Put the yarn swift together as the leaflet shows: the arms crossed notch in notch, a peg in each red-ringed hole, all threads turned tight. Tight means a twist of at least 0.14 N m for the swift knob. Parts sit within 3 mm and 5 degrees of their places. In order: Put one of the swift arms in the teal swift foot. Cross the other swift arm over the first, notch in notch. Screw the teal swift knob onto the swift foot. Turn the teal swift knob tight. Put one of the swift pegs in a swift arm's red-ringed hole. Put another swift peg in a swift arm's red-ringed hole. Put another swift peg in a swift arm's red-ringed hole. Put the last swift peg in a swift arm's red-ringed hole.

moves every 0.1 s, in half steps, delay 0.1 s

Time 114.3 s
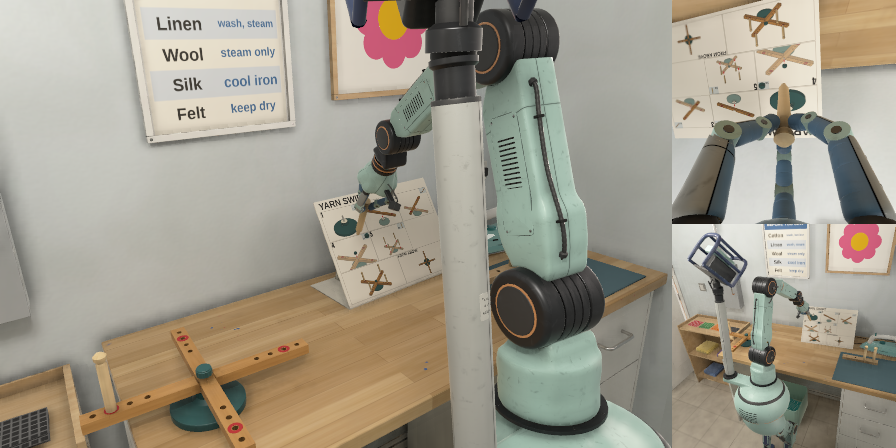C518 R513584541473576560405470496012t500486646i512507646m488507645e563496434

R391500432498472504500
R393500433496472503500
R393502433498472504500
R393502435498472502500
R391506434494472499500
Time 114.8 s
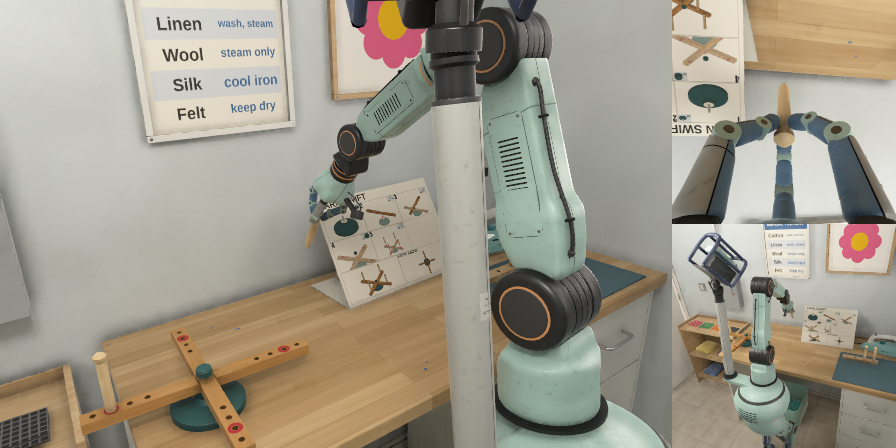C518 R483584522458576550409468473012t500486646i512507646m488507645e560496432

R391508434492474497500
R391512436487474490500
R391516438484476482500i481488487m518490489
R388520440481476475500
R386524440479478471500
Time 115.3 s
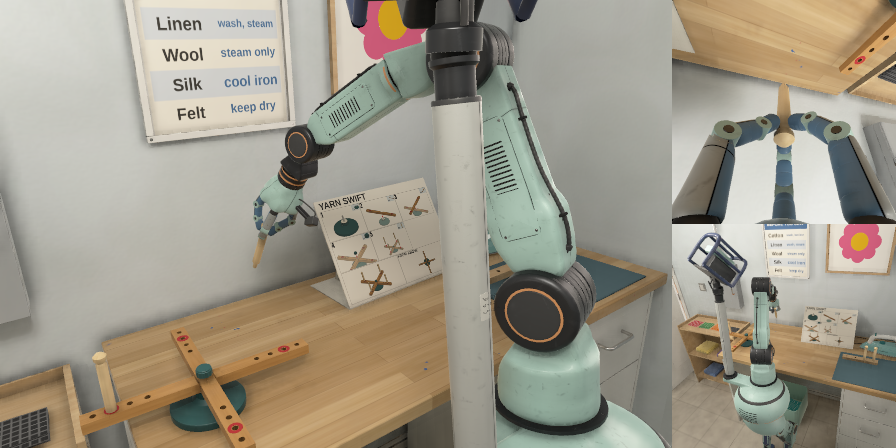C518 R454586504454583532415471455012t500486646i512507646m488507645e548501437

R390528440481480472500
R392530441483482472500
R394532443487482474500
R402534448491484479500
R417536456494490487500
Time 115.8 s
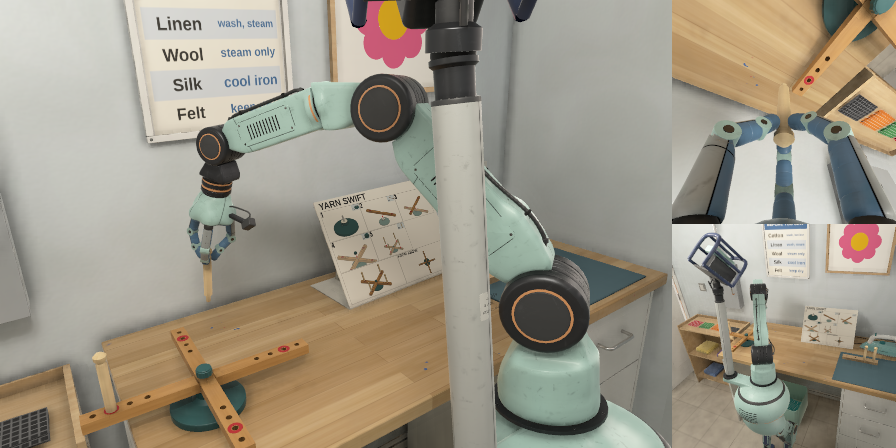C518 R425594488475596511419485443012t500486646i512507646m488507645e518519444

R440538466497494494500
R466536482
R487532492
R496518500
hold
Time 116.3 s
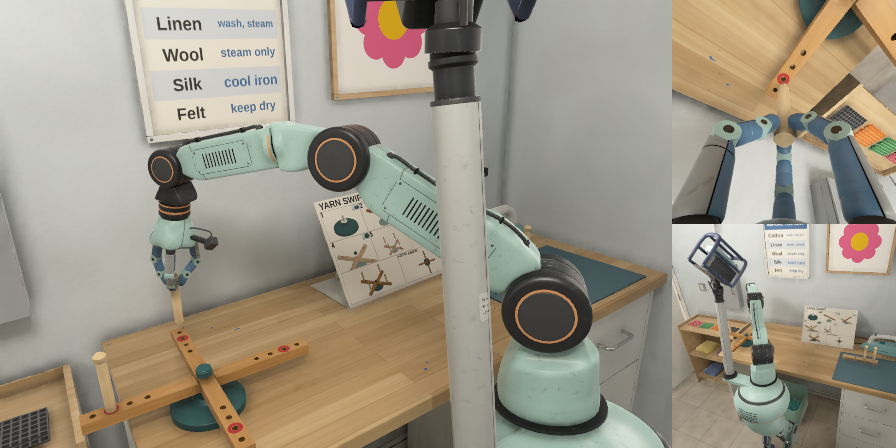C518 R411604480482598507421489439012t500486646i512507646m488507645e503536444

hold
hold
R502508500
R502516502500500498500
R502518502
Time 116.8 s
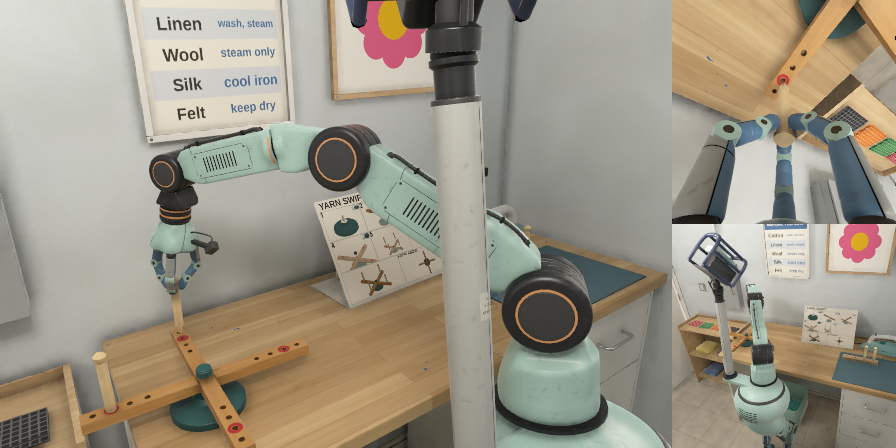C518 R411606480481598507421489439012t500486646i512507646m488507645e503535444

R500514500
R502512500
R502512500
R500510500
R498510500
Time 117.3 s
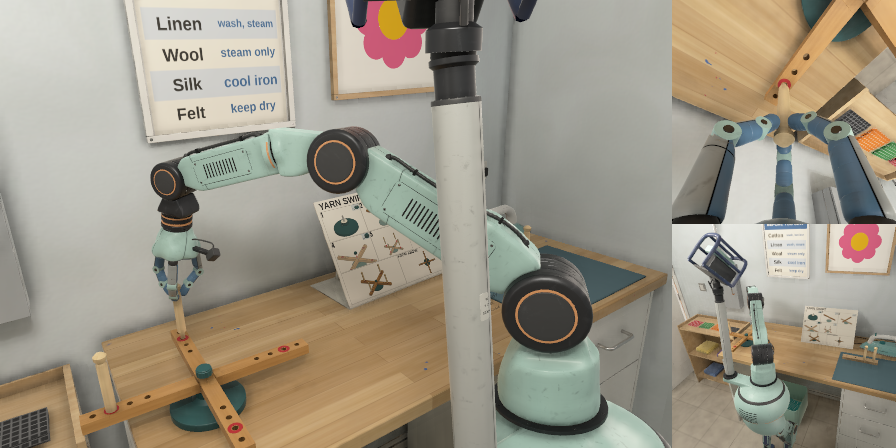C518 R411609480482598507421490439012t500486646i512507646m488507645e503536445

hold
hold
hold
R502506500
R500512500
R500514500
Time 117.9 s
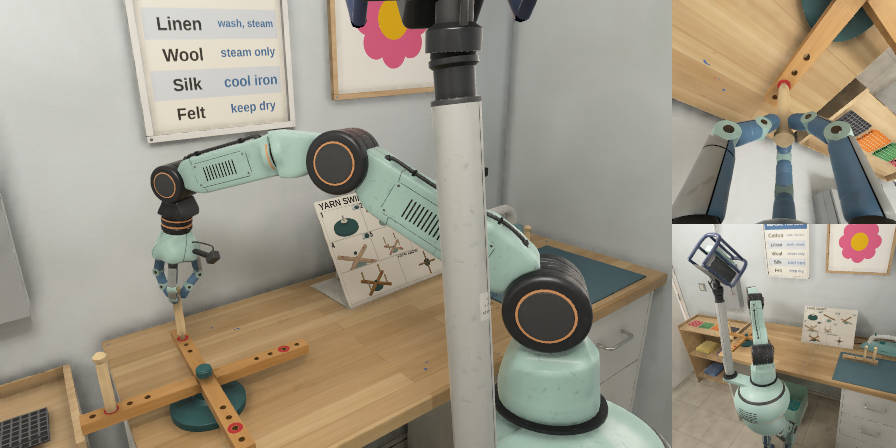C518 R411611480482598507421490439012t500486646i512507646m488507645e503537445

R500512500t500511495i485491491m513492493
R500506500t500504498i495497497m505497498
R500502500t500499500i501500500m499501500
Rt500497500i503502500m498502500
Rt500495500i504502500m496502500
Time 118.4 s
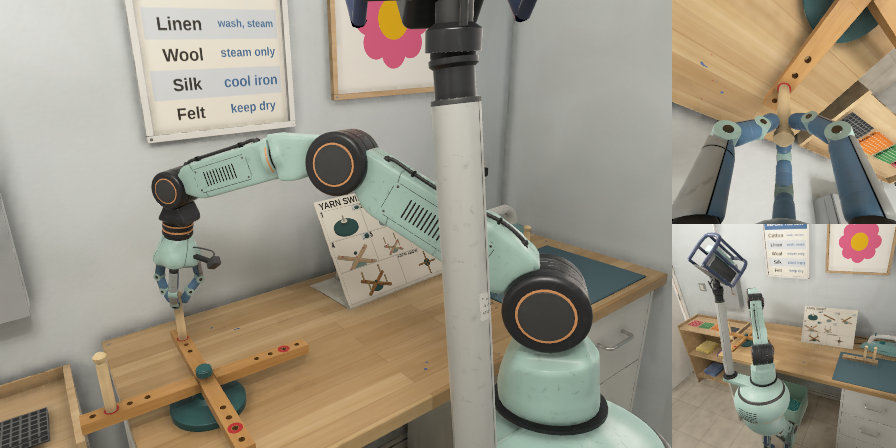C518 R411613480482598507421490439014t500485646i513507646m487508646e502537445

Rt500490500i509506500m491505500
Ri508505500m492504500
hold
hold
hold
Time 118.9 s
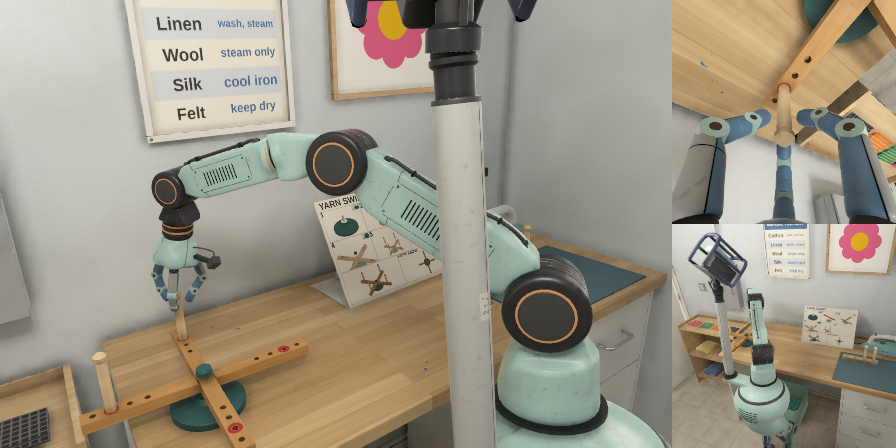C518 R411613480482598507421490439035t500474646i522513646m478512646e502537445

hold
hold
R500480500t500498500i501501500m498501500
R504458499
R523440497
R545436493
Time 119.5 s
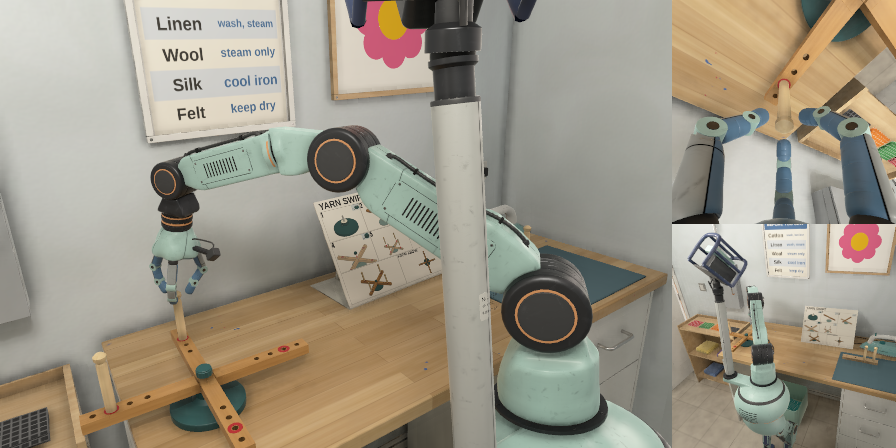C518 R412608480482598507421490439039t500472646i524514646m476514646e503536444

R572444489
R591462483
R601470482
R599474482
R592478485
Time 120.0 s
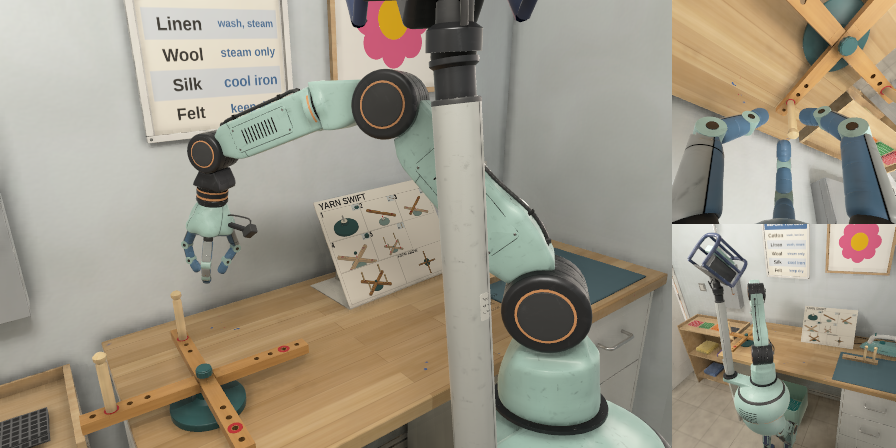C518 R434595476481598507421489439040t500472646i524514646m476514646e521515440

R580482488
R560486489
R539490493
R519496496
hold
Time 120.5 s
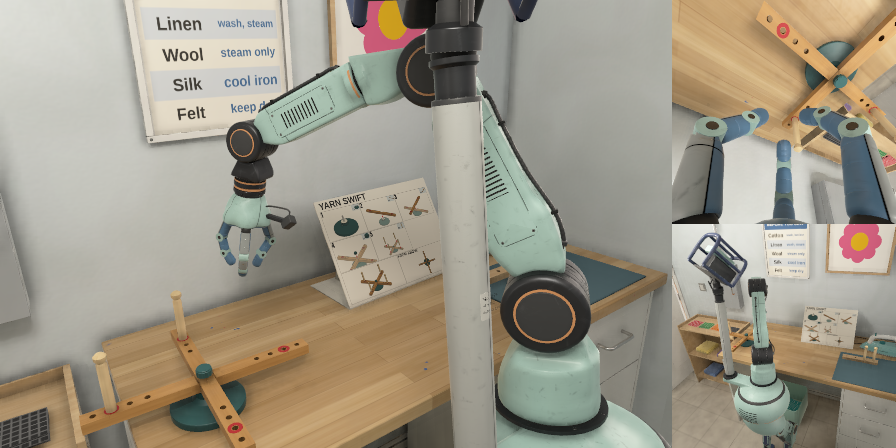C518 R451591473482598507421490439040t500472646i524514646m476514646e538504435

R500500500
hold
hold
B497496500
B492491500
B487485500
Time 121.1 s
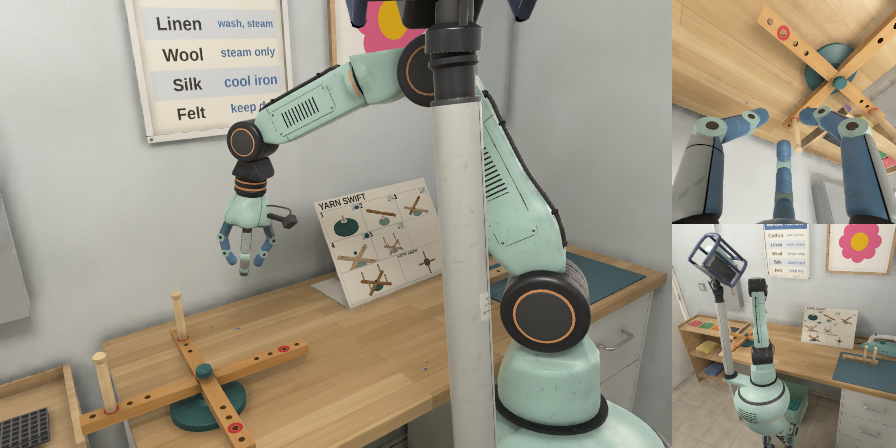C518 R451592473482598507421490439040t500472646i524514646m476514646e539504435

B483479500
B479473500
B475469500
B473467500
B472466500
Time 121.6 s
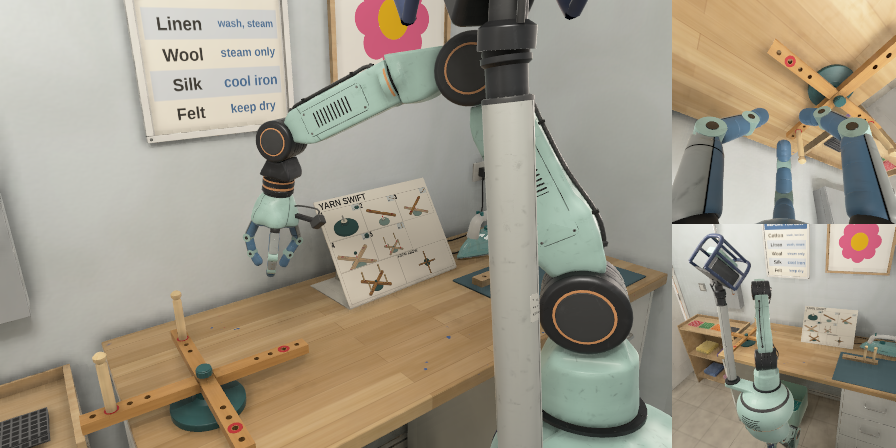C518 R466592471482598507421490439040t500472646i524514646m476514646e554504433

B472465500
B473466500
B475469500
B478472500
B481477500
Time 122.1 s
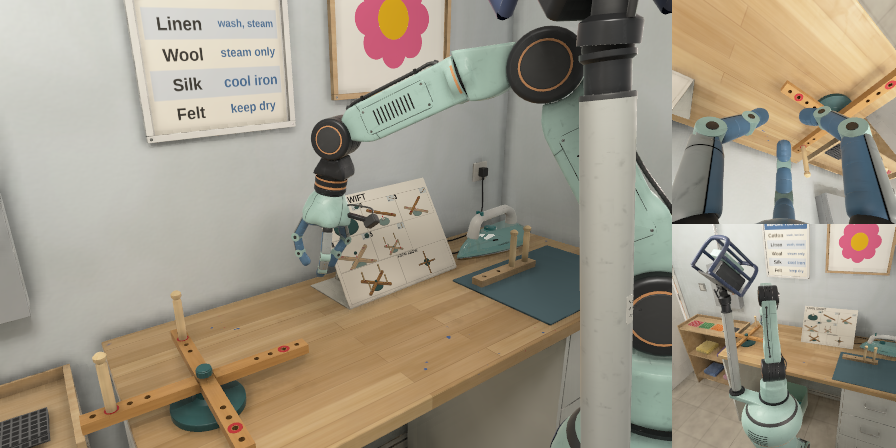C518 R491591468482598507421490439040t500472646i524514646m476514646e577504430

B485482500
B490488500
B496494500
hold
hold
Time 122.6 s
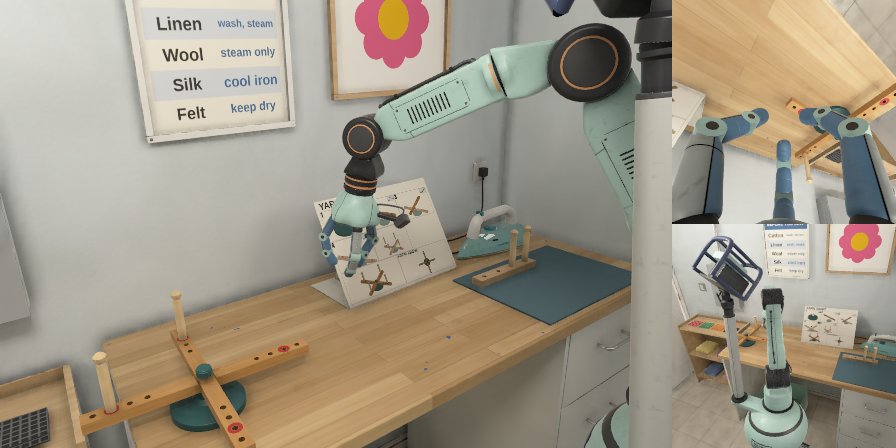C518 R502591466482598507421490439040t500472646i524514646m476514646e589504429

hold
hold
R514500516
R526500533
R540500549500504502500
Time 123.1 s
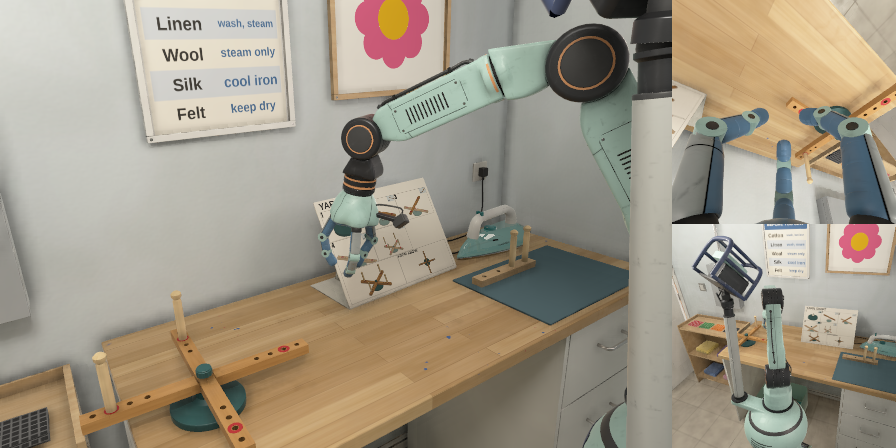C518 R502591468482598507421490439040t500472646i524514646m476514646e589504429

R553500561501510506500
R570500573509516511500
R581500580514520518500
R589500581519522523500
R595500582525524525500
